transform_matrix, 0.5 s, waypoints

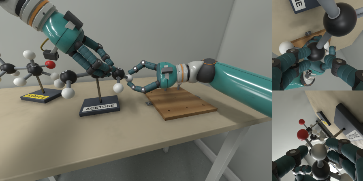R 550 29 923, 15 98 -15, -59 -4 -80, 28, tips 0 -24 145, 12 21 147, -12 23 147. L 494 94 977, 42 -61 -67, 90 17 41, 21, tips 0 19 145, 12 -19 147, -12 -19 147. Base. Head 2 24. Camera 198 3 1031, 91 3 -40, 4 -100 0
right matrix: 0.792 -0.592 0.147 0.550 -0.209 -0.038 0.977 0.029 -0.573 -0.805 -0.154 0.923; gripper: 0.028; thumb: 0.000 -0.024 0.145; index: 0.012 0.021 0.147; middle: -0.012 0.023 0.147
left matrix: 0.136 0.898 0.418 0.494 0.772 0.168 -0.613 0.094 -0.621 0.406 -0.671 0.977; gripper: 0.021; thumb: 0.000 0.019 0.145; index: 0.012 -0.019 0.147; middle: -0.012 -0.019 0.147
base: 0.000 0.000 0.000
head: 0.036 0.416

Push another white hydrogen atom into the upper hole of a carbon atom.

right matrix: 0.800 -0.583 0.141 0.547 -0.204 -0.043 0.978 -0.004 -0.564 -0.812 -0.153 0.927; gripper: 0.038; thumb: 0.000 -0.027 0.145; index: 0.012 0.026 0.147; middle: -0.012 0.028 0.146
left matrix: 0.133 0.900 0.415 0.488 0.771 0.169 -0.614 0.110 -0.623 0.402 -0.671 0.996; gripper: 0.043; thumb: 0.000 0.031 0.145; index: 0.012 -0.030 0.147; middle: -0.012 -0.030 0.146
head: 0.026 0.404
